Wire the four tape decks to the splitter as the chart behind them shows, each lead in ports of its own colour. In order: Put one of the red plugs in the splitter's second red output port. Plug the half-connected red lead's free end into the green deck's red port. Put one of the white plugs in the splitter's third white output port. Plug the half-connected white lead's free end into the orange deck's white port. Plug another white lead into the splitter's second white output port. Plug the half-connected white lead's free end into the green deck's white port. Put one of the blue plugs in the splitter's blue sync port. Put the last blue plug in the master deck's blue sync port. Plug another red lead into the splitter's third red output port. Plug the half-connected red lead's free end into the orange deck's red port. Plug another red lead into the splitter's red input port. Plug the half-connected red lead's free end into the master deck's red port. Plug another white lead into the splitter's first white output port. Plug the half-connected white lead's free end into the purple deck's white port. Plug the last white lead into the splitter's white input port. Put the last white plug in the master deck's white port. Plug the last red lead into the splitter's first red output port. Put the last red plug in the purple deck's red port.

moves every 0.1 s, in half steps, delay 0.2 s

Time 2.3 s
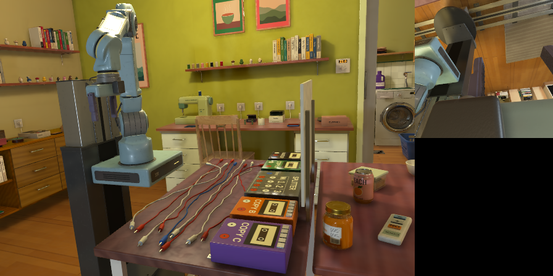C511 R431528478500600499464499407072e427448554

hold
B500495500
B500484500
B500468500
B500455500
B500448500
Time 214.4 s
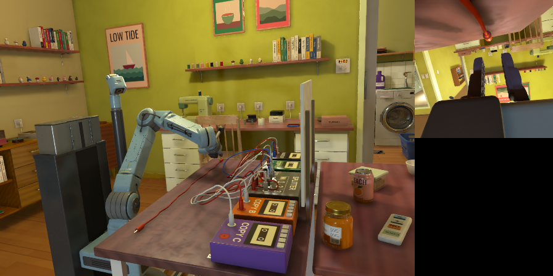C511 R512593600530557576407500537023e432549608

R507512516500498500500
R512522531
R512530531500498500500
R507532524
R505526514
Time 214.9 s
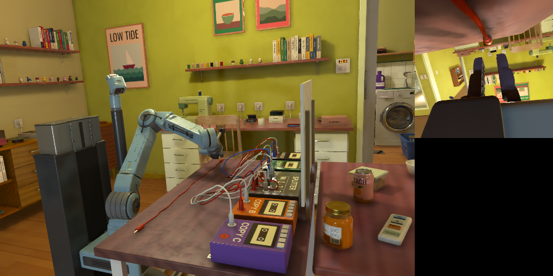C511 R514596604529557577407500536017e433551610

R500518506500500500483
R498510502
R496504502
hold
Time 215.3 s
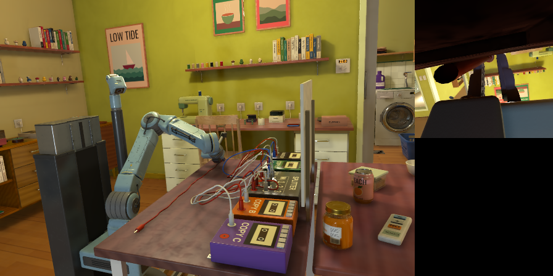C511 R515601607529557577406500535016e435554613

hold
hold
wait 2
R502482500
R504460496496498500500
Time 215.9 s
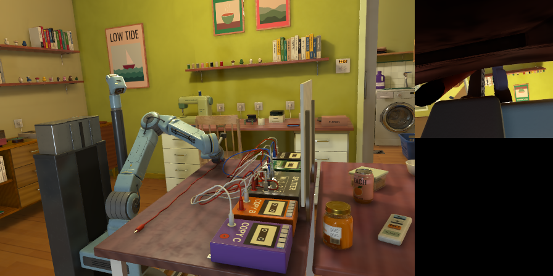C511 R515602607529557577406500535011e434554613

R507434482484494501500
R512422461472490500500e498474468
R510430433464488500500
R509450411462488500500
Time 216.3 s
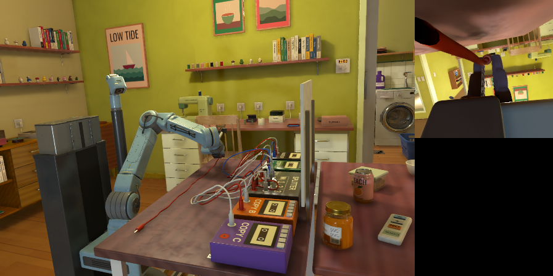C511 R515596607528559575406501534011e433551611

R506458399464488500500
R506462399464488500500
R506464399464488500500
R509466401462488502500
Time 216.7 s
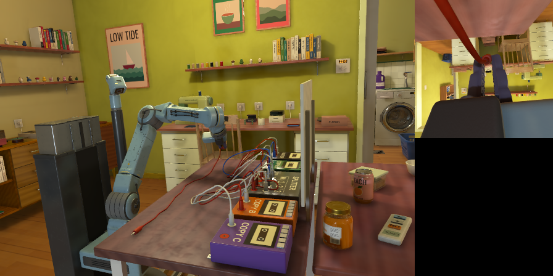C511 R517582591522577560403508525011e435544599

R510466399462488502500
R512468397462486500500e530494458
R514472399464488500500
R521476401464488500500
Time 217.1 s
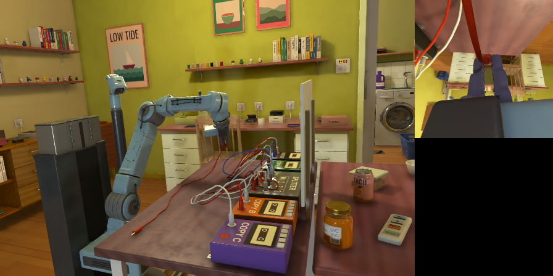C511 R519573566516592535401513511011e439539586

R526480398464488500500
R531484400464488500500
R535488400462488500500
R539490400462488500500
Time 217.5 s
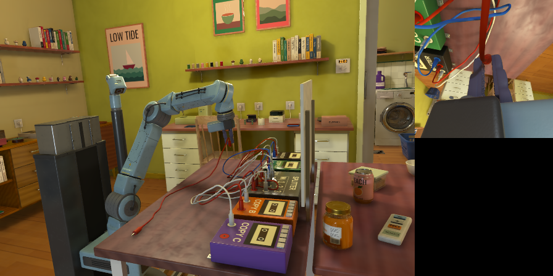C511 R523568544514598510401514497011e448539578

R543494402462488500500e561528479
R545496401464488500500e561532479
R547498403464486500500
R547502405462486500500
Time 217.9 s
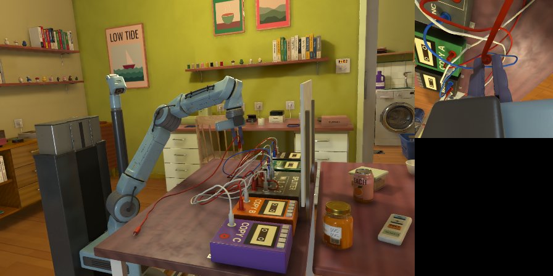C511 R531565522514598484402511485011e459544572

R542524418462488498500
R533548436466488498500
R518564465472490500500
R507572488478494499500
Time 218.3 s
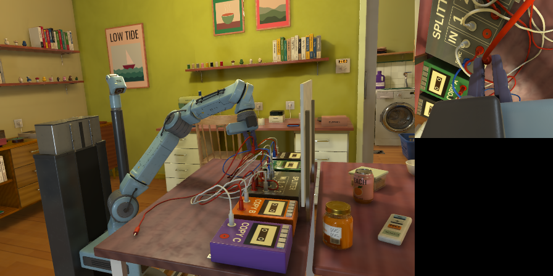C511 R540567502516590460404505473011e470550567

R502558502486496499500
R500540504
R498520502
hold
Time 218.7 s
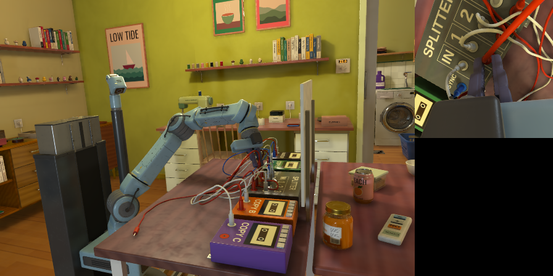C511 R543580497518582446406500467011e471554576

hold
hold
R500506502
R498512504
R498514502
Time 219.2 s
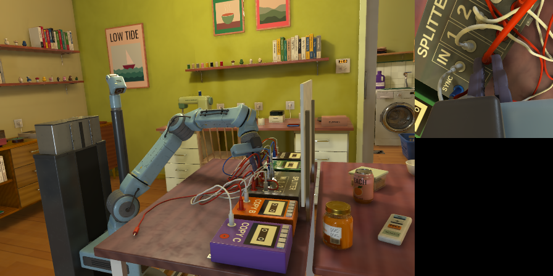C511 R542583498519582446406500467011e471554577

R500516500
R502524500
R500530500e509512510
R500534500504500502500
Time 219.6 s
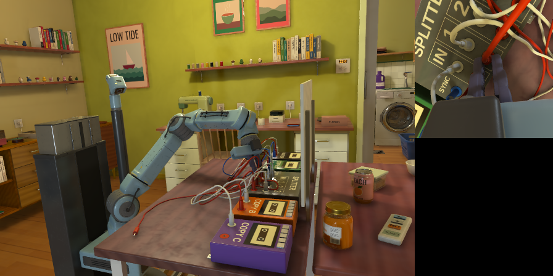C511 R542585498519582446406500467011e471555578

R500530500504500504500
R500532500504502506500
R500528502
R500514502504502502500
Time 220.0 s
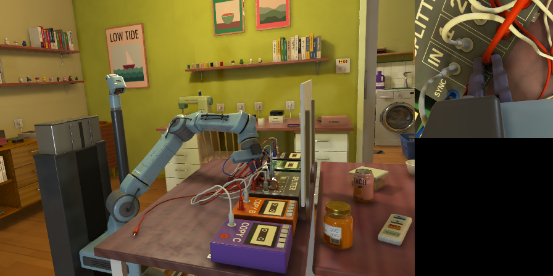C511 R542588498519582446406500467011e472556579

R500500502504500500500
R500496502502500500500
hold
hold
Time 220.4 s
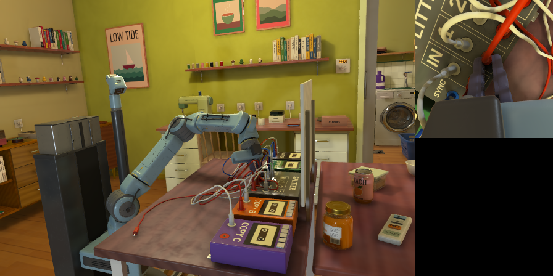C511 R542589498519582445405500467011e472556579

R500496502500500500510
R500496502500500500509
hold
hold
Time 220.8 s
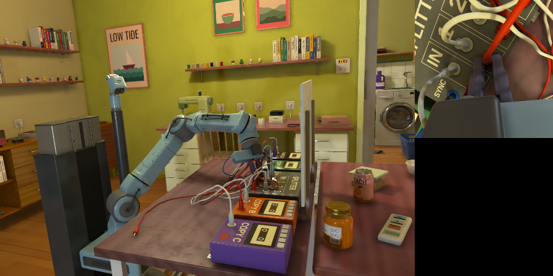C511 R542589498518582446405500467014e472556579

hold
R504498502
R502488508500500500504
R499474514
R493454520500496502500
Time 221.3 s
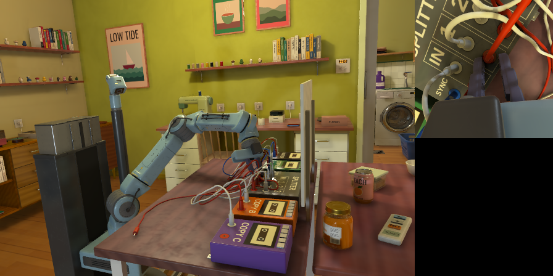C511 R543588498518582446405500467020e472556579

R492440529498490508500
R486434531497484514500
R484442529497478520500
R477450523497474524500
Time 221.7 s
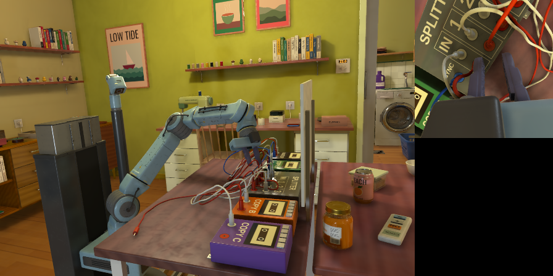C511 R541577504518582446407496463024e469553579

R469456520495472526500
R459460512495472524500
R452466509495472524500e460474500
R448474501497472524500e460474500
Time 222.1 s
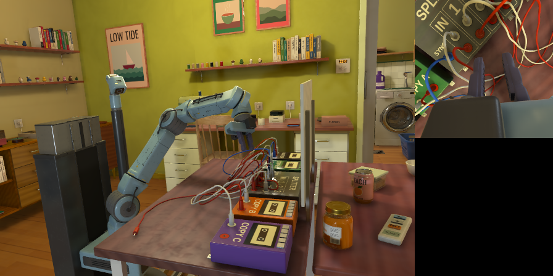C511 R535566508513583447419478446024e463548577

R446482493495472526500e456472494
R443486483495474526500
R445492479495474524500
R444494471495472524500
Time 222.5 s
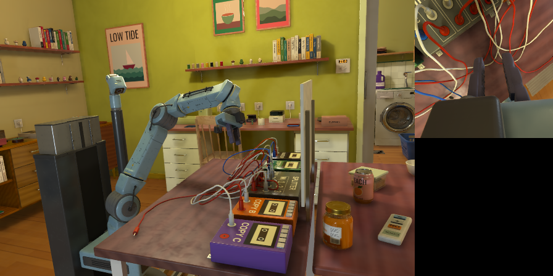C511 R524561508509584446437463432024e454542576

R446498467495472524500
R448500465495474524500
R448502465495474526500
R452502463495474526500
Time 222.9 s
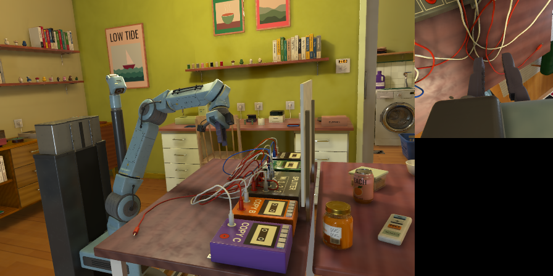C511 R512561501505583445460451422024e443536572

R454504462495472524500
R452504459495472524500e461484474
R452504461495474524500
R454506460495474524500
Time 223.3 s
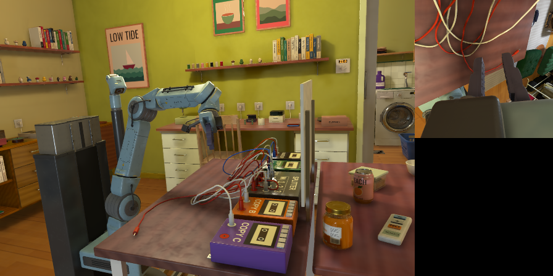C511 R503561494501582443484444419024e434531566

R452506461495472524500
R452508461495472524500
R452508461495474524500
R454510460495474524500
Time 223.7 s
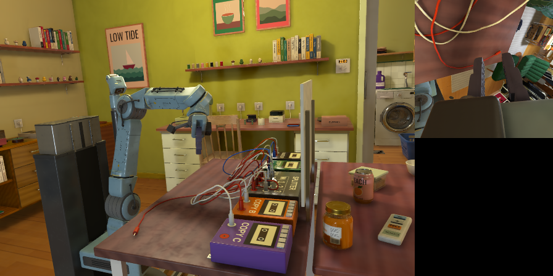C511 R491563485498580440515441421024e424528560

R452510463495472524500
R452512463495472524500
R452512465495474524500
R452514463495474524500
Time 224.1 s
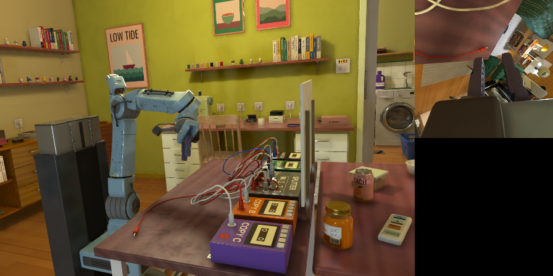C511 R481565476496578437541444428024e419527559

R452516465495474524500
R452520465495472526500
R452520467495472526500
R452522467495472524500e503502516
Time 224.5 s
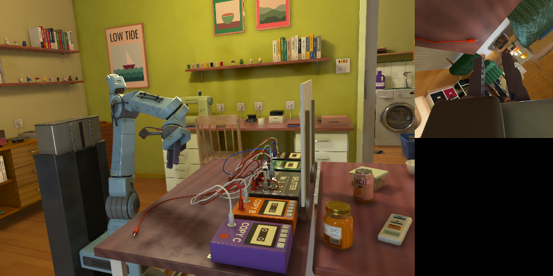C511 R471568469495575434562450439024e417528562

R452522469495474524500e511504519
R452524469495474524500e513504517
R454524470495472524500e513504511
R454526468495472524500e510502505
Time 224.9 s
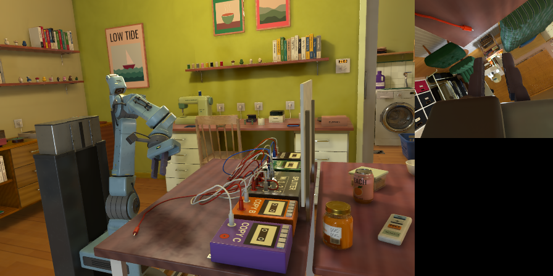C511 R460574461495571430583464458024e418528565

R456530468495472524500e506500496
R462536470495474524500e505498488
R468540472495474524500e501498482
R479544475495474524500
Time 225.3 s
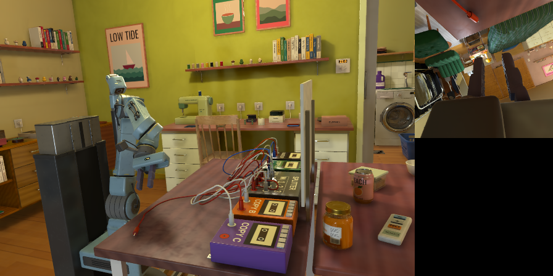C511 R450580454498568427595480478024e420528566

R489550481497474524500
R499546484497480518500
R501536488499488510500
R502522494
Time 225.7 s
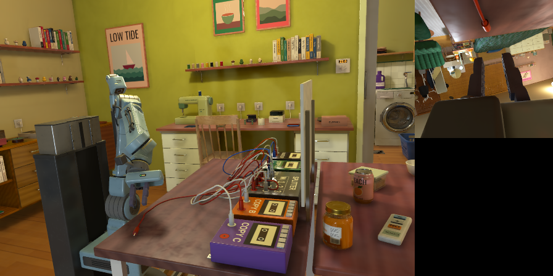C511 R446590449500566425600497497024e420528561

R500508498
R500502500
R500500500500500500500
hold
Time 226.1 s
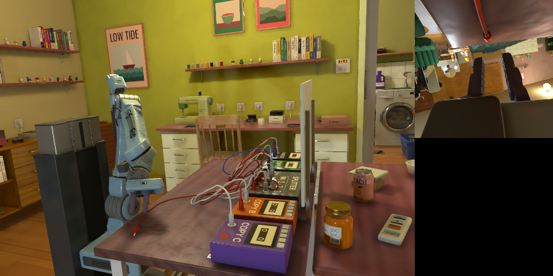C511 R446594448501566425600500501024e421528558

R499506490500500500494
R501518474500498500500
R500526464
R500530470e475496443
R501530480e455496440
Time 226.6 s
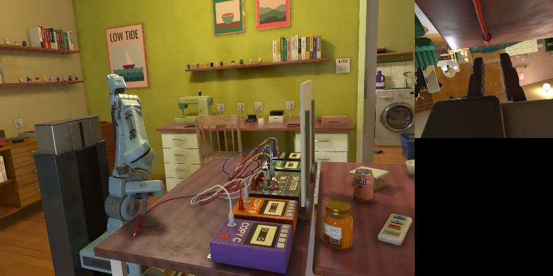C511 R446596446501566425600500502018e421527554

R501524490e453496451
R502514496500498500482e462498464
R502506498e473500479
R506502500
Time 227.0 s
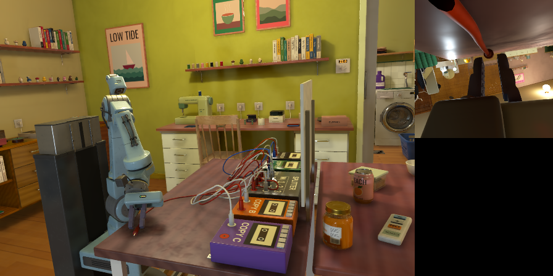C511 R446601441501566425600500502018e413527542

hold
hold
hold
hold
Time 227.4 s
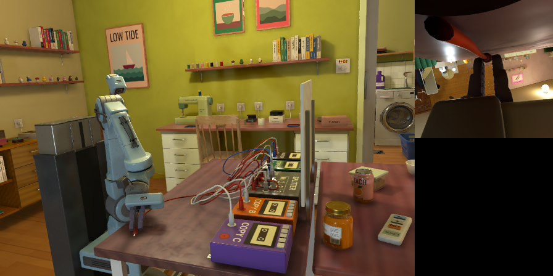C511 R447602441502566425600500503011e410527539

R502484500500502500500
R504466498
R508456498508508492500
R508454496517518483500
R516458493523522479500
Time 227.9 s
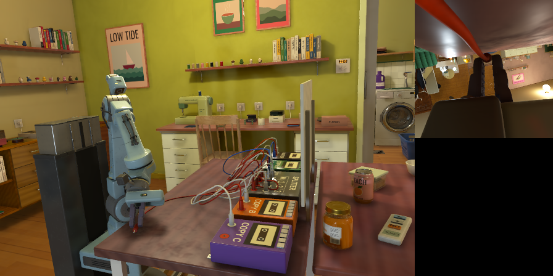C511 R448599441501566425600500502011e416527544

R522462491523522479500
R525468485521522477500
R531472482521522477500
R533476480523522479500
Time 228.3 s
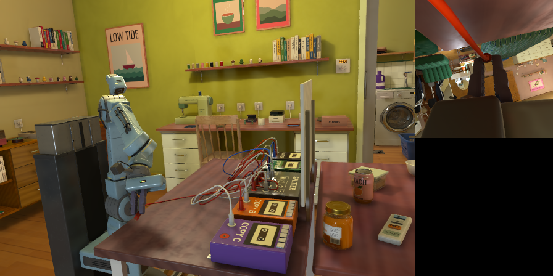C511 R450590439501576435598486486011e411527540

R535480480523522479500
R535482478521522479500
R537482476521522479500
R537484478521522479500
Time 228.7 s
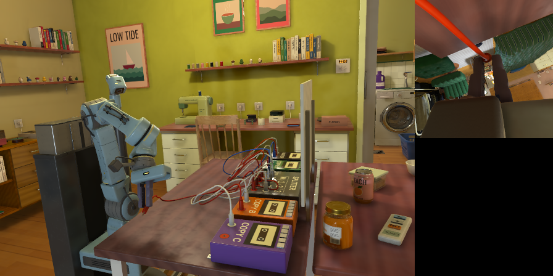C511 R458584435505585448591475467011e402530523

R537486478521522479500e513522443
R539486478521522477500
R541486478523522477500
R539488478523522479500
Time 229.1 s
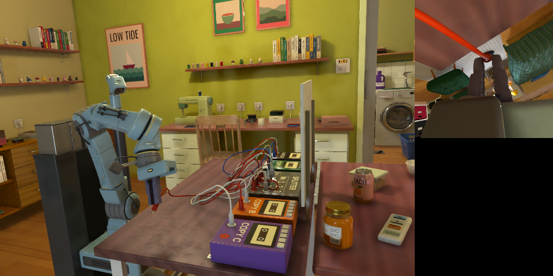C511 R465581430511591461579468448011e402535508

R541490480521522479500
R541492480521522477500
R541492480521522477500
R541494480523522479500
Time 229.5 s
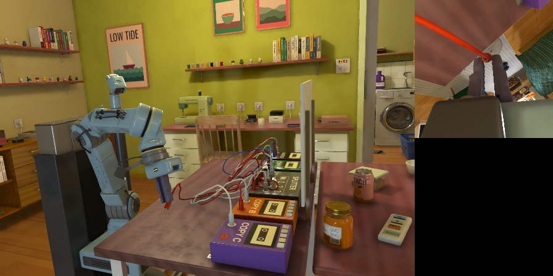C511 R473578426520594472565466432011e406541496

R543496480523522479500
R541496480521522479500
R541496480521522477500
R543496480521522477500
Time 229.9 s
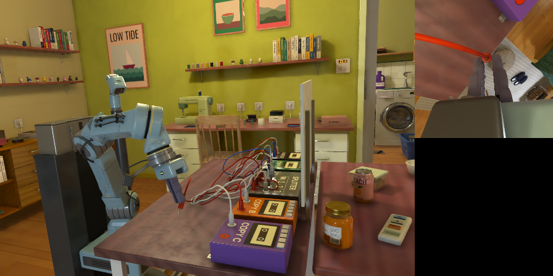C511 R483577421533593485545470416011e411548486

R543496480523522479500
R543496480523522479500
R543498480521522477500
R543498482521522477500
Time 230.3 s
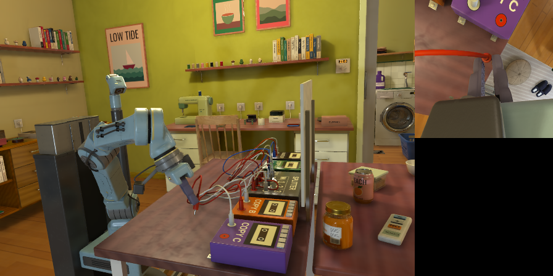C511 R493576416546588493525479406011e417555479

R543500480521522477500
R539510480521520481500
R533520482517516483500e511520485
R522526491509510489500
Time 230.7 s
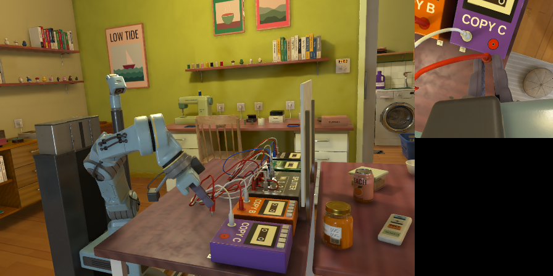C511 R502576412560580498507492401011e423562473

R508526496
R500518498
hold
hold
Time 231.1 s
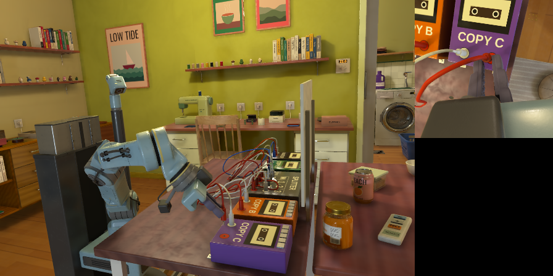C511 R507581410566575499498500400011e423565471

hold
hold
R500514500
R500528498
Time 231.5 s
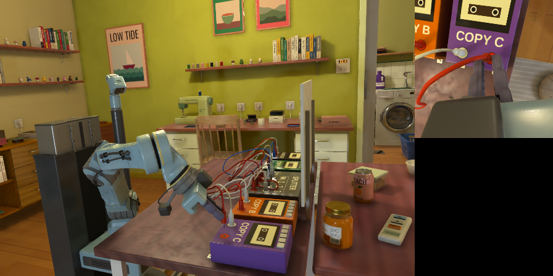C511 R507582410566575499498500400011e422565471

R498528496
R498520498
R500522500
R500530500502500502500
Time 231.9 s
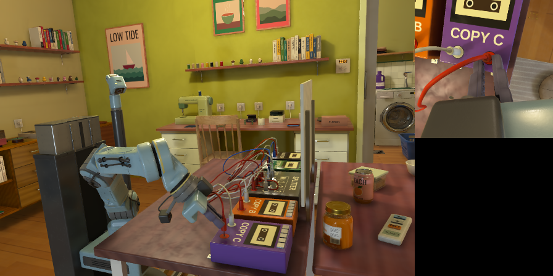C511 R506586409566575499498500400011e420565470

R500532500
R502532500504500504500
R502532500
R502528500
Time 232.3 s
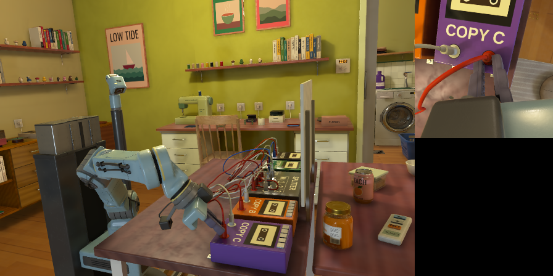C511 R506590409567575498498500400011e418566469

R500510500500500504500
R500496500
R500494502500500502500
hold
